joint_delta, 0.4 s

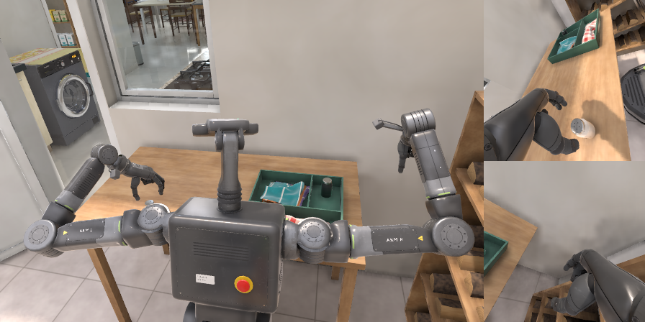R joints 129 85 -64 102 82 -102 27, 452 -498 983, 0 0 -100, 97 -26 0, 39, tips 15 9 124, 15 84 126, 6 43 74, -10 41 66, -22 39 59. L joints 126 108 -77 126 124 -85 -31, 328 373 866, 1 0 -100, -57 82 -1, 69, tips 15 -5 125, 23 -89 126, 6 -89 126, -10 -40 66, -22 -39 60. Torso joints 91. Base. Camera -551 -209 1605, 82 21 -53, 20 -98 -6

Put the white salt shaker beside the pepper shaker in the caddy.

R500500500500500500500499t500501500i500500500m500500500r500500500l501500500 L499511499502502497491501t500500500i500500500m500500500r500500500l500500500 B500500500
